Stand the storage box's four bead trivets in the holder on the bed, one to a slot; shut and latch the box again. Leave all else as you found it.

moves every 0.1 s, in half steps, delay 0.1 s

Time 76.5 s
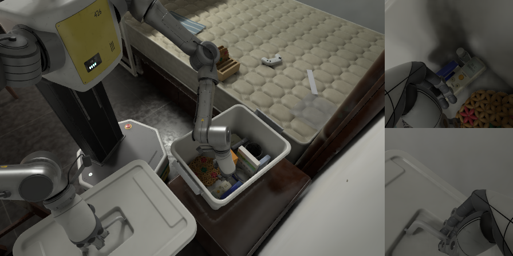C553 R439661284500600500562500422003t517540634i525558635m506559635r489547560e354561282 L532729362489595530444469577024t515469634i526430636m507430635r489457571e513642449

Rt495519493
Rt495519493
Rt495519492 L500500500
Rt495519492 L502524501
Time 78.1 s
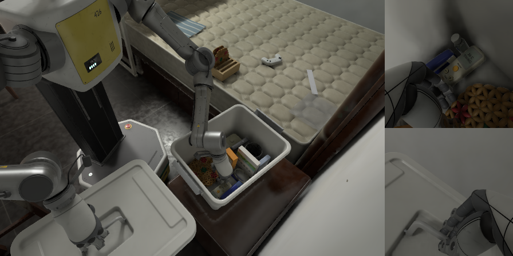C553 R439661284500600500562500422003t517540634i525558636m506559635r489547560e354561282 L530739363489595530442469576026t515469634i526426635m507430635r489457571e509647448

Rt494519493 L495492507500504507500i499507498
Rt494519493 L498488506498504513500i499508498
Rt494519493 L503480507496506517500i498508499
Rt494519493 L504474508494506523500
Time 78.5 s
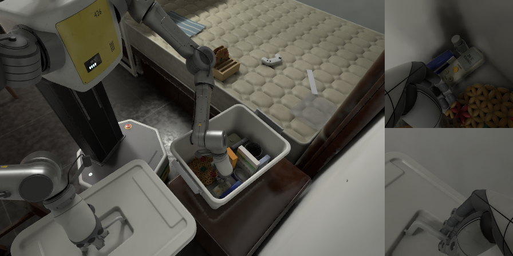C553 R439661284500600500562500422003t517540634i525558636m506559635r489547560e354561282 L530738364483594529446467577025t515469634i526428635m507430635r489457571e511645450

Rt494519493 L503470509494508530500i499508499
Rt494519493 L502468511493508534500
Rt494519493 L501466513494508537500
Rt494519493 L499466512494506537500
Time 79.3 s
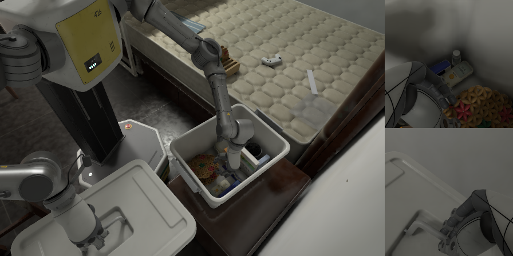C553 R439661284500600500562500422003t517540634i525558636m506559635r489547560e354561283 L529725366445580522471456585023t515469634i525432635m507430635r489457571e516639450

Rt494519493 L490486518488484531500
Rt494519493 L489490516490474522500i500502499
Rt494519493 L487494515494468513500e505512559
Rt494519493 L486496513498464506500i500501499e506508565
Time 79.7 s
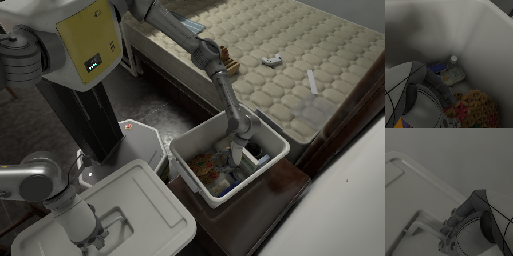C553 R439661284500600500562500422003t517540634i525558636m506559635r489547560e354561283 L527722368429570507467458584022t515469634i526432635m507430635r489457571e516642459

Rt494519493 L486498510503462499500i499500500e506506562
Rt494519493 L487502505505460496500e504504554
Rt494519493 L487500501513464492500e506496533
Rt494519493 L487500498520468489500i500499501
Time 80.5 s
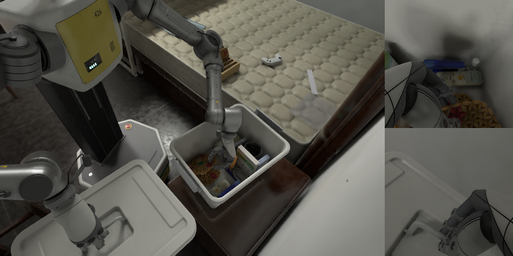C553 R439661284500600500562500422003t517540634i525558636m506559635r489547560e354561283 L524723368439579495432451554024t515469634i525430636m507429635r489457571e519639465

Rt494519493 L490498493530510484500
Rt494519493 L492498497524510487500i500500499
Rt494519493 L491498499520510489500
Rt494519493 L493498500517510490500
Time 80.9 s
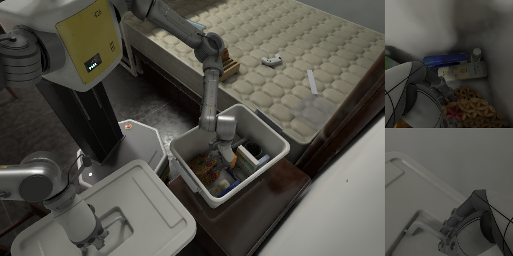C553 R439661284500600500562500422003t517540634i525558636m506559635r489547560e354561283 L523723367448584515430448548024t515469634i526430636m506429636r489457571e519636455

Rt494519493 L496498499
Rt494519493 L497498501504504498500
Rt494519493
Rt494519493
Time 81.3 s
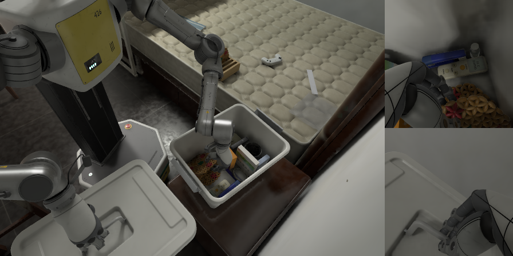C553 R439661284500600500562500422003t517540634i525558636m506559635r489547560e354561283 L522723367451584523430447548024t515469634i526430635m506429636r489457571e518635452

Rt494519493 Li500501500m501502499
Rt494519493 L493496500502508497500t501496500i500504500m501506499
Rt494519493 L487496498505520493500
Rt494519493 L483494496506526492500i500504500m500505500
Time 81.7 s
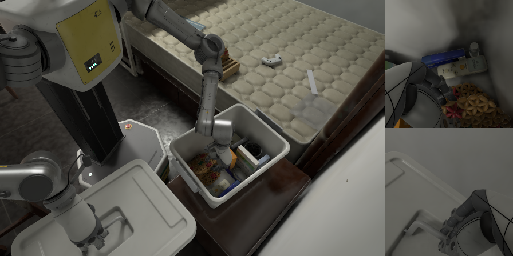C553 R439661284500600500562500422003t517540634i525558636m506559635r489547560e354561283 L522723367454585525431447550019t516467634i526432635m507433635r489457571e518635451

Rt494519493 L484494499506526492500t500497500i500504500m500504500
Rt494519493 L482492505507516500500t500497500i500504500m500505500
Rt494519493 L481490514508506506500i500505500m500505500e502486489
Rt494519493 L479486520507502507500t500497500i500505500m500505500
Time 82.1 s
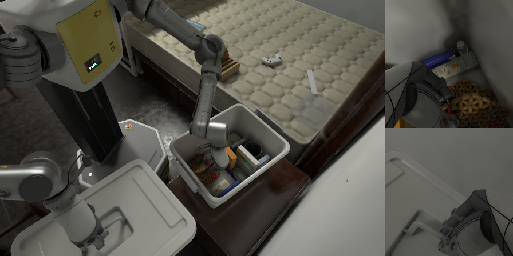C553 R439661284500600500562500422003t517540634i525558636m506559635r489547560e354561282 L519722368460584536437446557010t516464634i526437635m507438635r489457571e519633448

Rt494519493 L481484521505500506500t500497500i500505500m500505500
Rt494519493 L486488517t500501500i500505500m499500500
Rt494519493 L490490510t500499500i499501500m499502499
Rt494519493 L493492507t501491498i499502499m499505498r500500499
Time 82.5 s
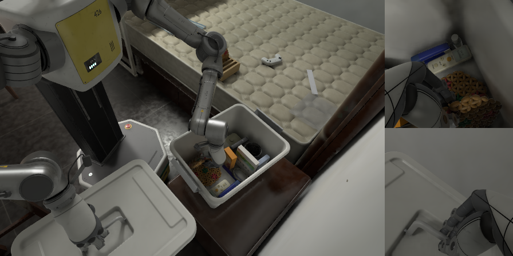C553 R439661284500600500562500422003t517540634i525558636m506559635r489547560e354561282 L515720371458582538439443555007t516464634i526442636m507440636r489457571e520631450

Rt494519493 L494492505t502484495i498504497m500508496r500500497
Rt494519493 L497492505t502482494i498507497m500509496
Rt494519493 L497494505t502482494i498508497m499510496r500500497
Rt494519493 L498492503498500499500t501483494m499509496r500500497
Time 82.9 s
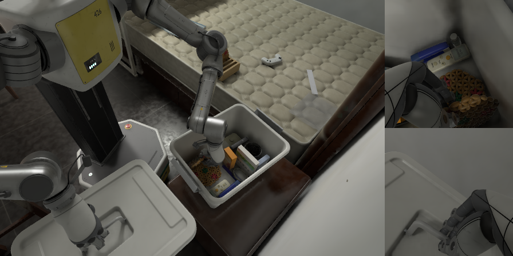C553 R439661284500600500562500422003t517540634i525558636m506559635r489547560e354561282 L514719372457582538439443555004t517461634i525442635m507442635r489457568e521631451

Rt494519493 L498490503497500498500t501483494r500500497
Rt494519493 L502480501496500495500t501483494r500499497
Rt494519493 L504466498493500493500t501483494r500499497
Rt494519493 L507434493489494488500t501483494r500499497
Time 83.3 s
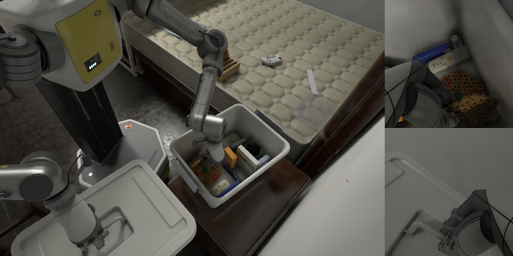C553 R439661284500600500562500422003t517540634i525558636m506559635r489547560e354561282 L515716372460584537438445556004t517462634i525442635m507442636r489456565e522629454

Rt494519493 L510406492484486481500t501483494r500499497
Rt494519493 L514396500485476480500t501483494e524458531
Rt494519493 L512406511490468483500t501483494r500499498e521462526
Rt494519493 L516418516495464487500t501483494r500499499e516466519
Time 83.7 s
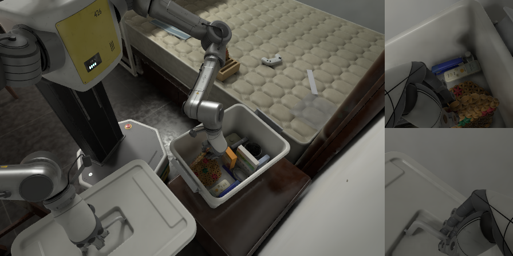C553 R439661284500600500562500422003t517540634i525558636m506559635r489547560e354561282 L517698370467592523425460553004t517462634i525442635m507442636r489455561e527622461

Rt494519493 L515428517497464491500t501483494r500499499
Rt494519493 L515432520498464492500t500483494
Rt494519493 L515432520498462492500t500483494
Rt494519493 L515430520497462491500t500483494
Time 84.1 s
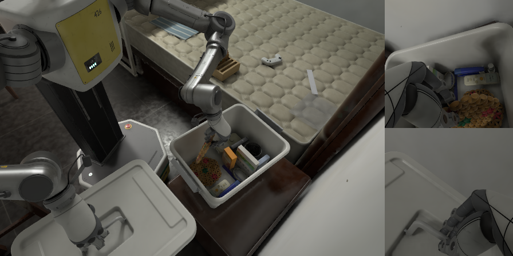C553 R439661284500600500562500422003t517540634i525558636m506559635r489547560e354561282 L521684373470595512411467532004t517462634i525442635m507442636r489454560e529616464

Rt494519493m500494497 L516430523498462492500t500483494i499507497
Rt494519493 L520426531498464492500t500483494e511464512
Rt494519493 L524422539498464492500t500483494e512458518
Rt494519493 L532418552498466492500t500483494e513454531
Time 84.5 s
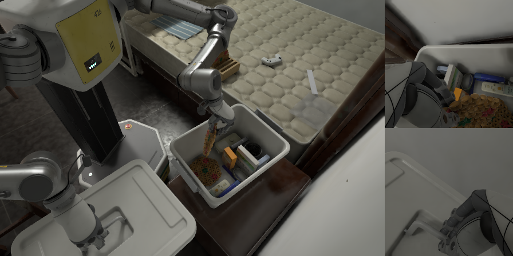C553 R439661284500600500562500422003t517540634i525558636m507559635r489547560e354561282 L525669378474597502404474508004t517462634i526442635m507442636r489454560e531610468

Rt494519493 L537420562500468493500t500483494e513442541
Rt494519493 L543420571501474496500t500483494e512422552
Rt494519493 L543426571502478497500t500483494e509424555
Rt494519493 L529450549503486499500t500483494
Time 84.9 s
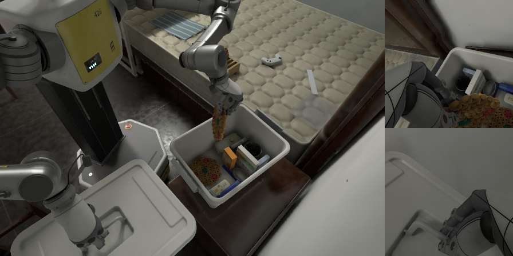C553 R439661284500600500562500422003t517540634i525558636m507559635r489547560e354561282 L533653390479598496403479488004t517462634i526442635m507442636r489454560e533596479

Rt494519493 L511480522t500483494
Rt494519493 L502496504t500483494
Rt494519493 Lt500483494
Rt494519493 L503498507501498498500t500483494
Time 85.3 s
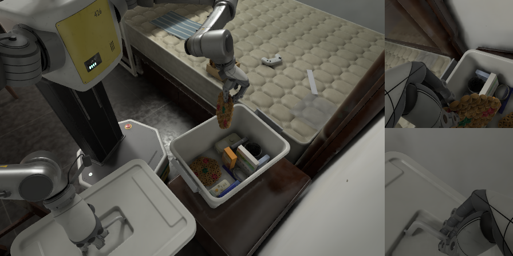C553 R439661284500600500562500422003t517540634i525558636m507559635r489547560e354561282 L536649394479598496404479483004t517462634i526442635m507442636r489454560e534594481

Rt494519493 L525500534502488497500t500483494e500482522
Rt494519493 L553504568503476495500t499483494e497466547
Rt494519493 L570506589505468493500t499483494e494470559
Rt494519493 L571506595503466492500t499483494i499507498e491488559
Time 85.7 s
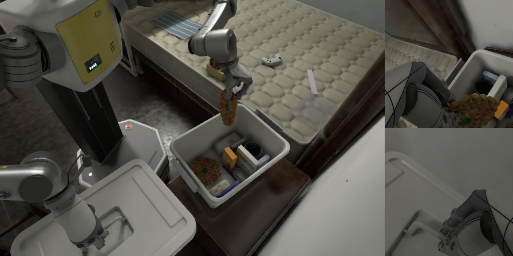C553 R439661284500600500562500422003t517540634i525558636m507559635r489547560e354561283 L543650403482598496406482472004t517462634i526442635m507442636r489454560e533589489

Rt494519493 L567508597506466492500t499483494e488496560
Rt494519493 L560510600506466492500t499483494e489496555
Rt494519493 L556510602506464492500t499483494
Rt494519493 L551510603505464493500t499483494
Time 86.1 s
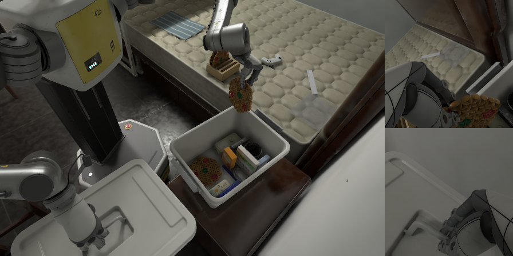C553 R439661284500600500562500422003t517540634i525558636m507559635r489547560e353561283 L557652422489599496415488449004t517462634i526442635m507442636r489454560e530588501

Rt494519493 L545512607505464493500t499483494
Rt494519493 L542514609506462495500t499483494
Rt494519493 L535514611506462495500t499483494e481498548
Rt494519493 L530514611503462495500t499483494e478492550
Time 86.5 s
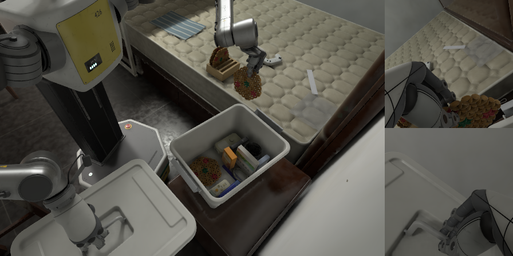C553 R439661284500600500562500422003t517540634i525558636m507559635r489547560e353561283 L567655444493600497431493428004t517462634i526442635m507442636r489454560e526588513

Rt494519493 L522516612503462495500t499483494e476492549
Rt494519493 L517518613505462496500t499483494
Rt494519493 L511518614505462496500t499483494
Rt494519493 L507520614504462498500t499483494
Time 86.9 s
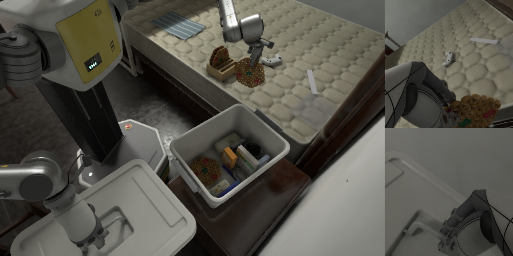C553 R439661284500600500562500422003t517540634i525558636m507559635r489547560e354561282 L572658467497600498452497412004t517462634i526442635m507442636r489454560e520587524

Rt494519493 L501520615502464497500t499483494
Rt494519493 L494520615502464497500t499483494
Rt494519493 L487520615504464498500t499483494
Rt494519493 L484522615503464499500t499483494e468488539
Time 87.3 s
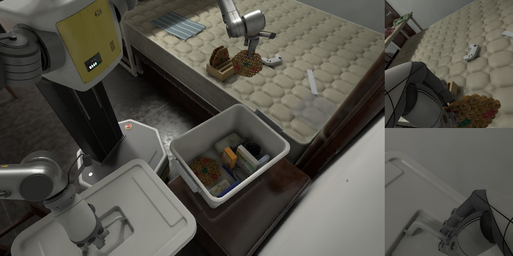C553 R439661284500600500562500422003t517540634i525558636m507559635r489547560e354561282 L572663490500600499477499403004t517462634i526442635m507442636r489454560e513586534

Rt494519493 L480522613503464499500t499483494e466482539
Rt494519493e506502499 L474522611501464498500t499483494
Rt494519493 L468520609500466500500t499483494
Rt494519493 L468520609500466500500t499483494e461496539
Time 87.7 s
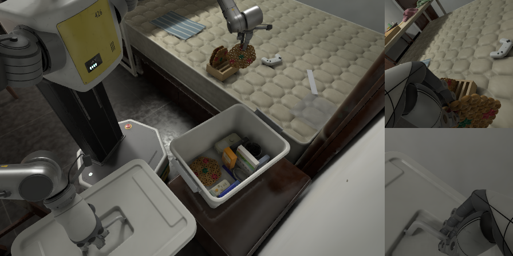C553 R439661284500600500562500422003t517540634i525558636m507559635r489547560e354561282 L568668513500600500502500400004t517462634i526442635m507442636r489454560e506582542

Rt494519493 L466524610502466501500t499483494
Rt494519493 L464524609502468501500t499483494
Rt494519493 L462522608500468500500t499483494
Rt494519493 L465522604501468498500t499483494
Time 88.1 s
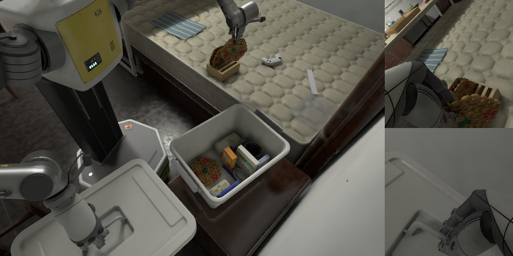C553 R439661284500600500562500422003t517540634i525558636m507559635r489547560e354561282 L561673536500600500526500403004t517462634i526442635m507442636r489454560e498581549

Rt494519493 L477514569501478498500t499483494
Rt494519493 L490504529t499483494
Rt494519493i498489496 Lt499483494
Rt494519493 Lt499483494
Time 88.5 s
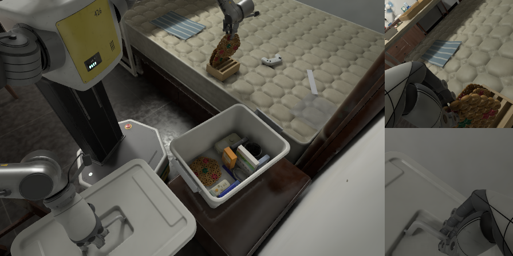C553 R439661284500600500562500422003t517540634i525558636m507559635r489547560e354561282 L557676548501600500538500407004t517462634i526442635m507442636r489454560e495580551

Rt494519493 Lt499483494
Rt494519493i498490496 Lt499483494i498507497
Rt494519493 L497498498t499483494
Rt494519493 Lt499483494
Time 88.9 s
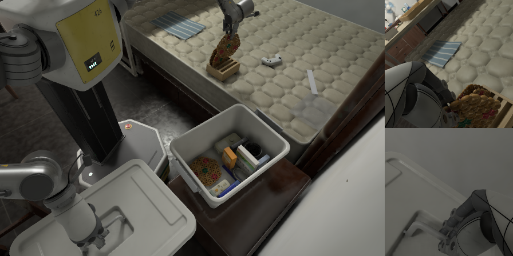C553 R439661284500600500562500422003t517540634i526558636m507559635r489547560e354561282 L557676548501600500538500407004t517462634i526442635m507442636r489454560e496580551

Rt494519493 Lt499483494
Rt494519493 Lt499483494
Rt494519493 Lt499483494
Rt494519493 Lt499483494
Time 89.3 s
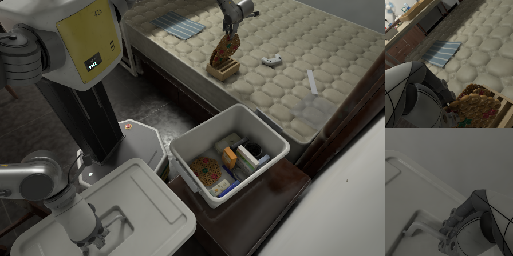C553 R439661284500600500562500422003t517539634i526558636m507559635r489547560e354561282 L557676547501600500538500407004t517462634i526442635m507442636r489454560e496580551

Rt494519493 L499506509500494500500t499483494
Rt494519493 L502524526502482501500t499483494
Rt494519493 L504540539502474501500t499483494
Rt494519493 L505546545502470501500t499483494
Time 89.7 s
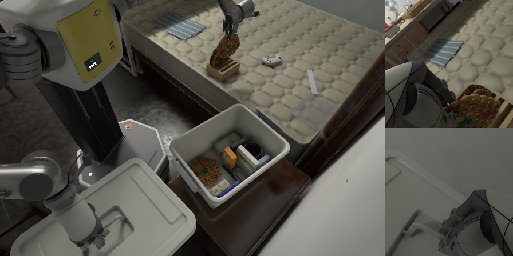C553 R439661284500600500562500422003t517539634i526558636m507559635r489547560e354561282 L558679551500600501545501411004t517462634i526442635m507442636r489454560e498584550

Rt494519493 L506546548500470500500t499483494
Rt494519493 L504550547500468500500t499483494
Rt494519493 L502560540502474501500t499483494
Rt494519493 L502574526503484499500t499483494
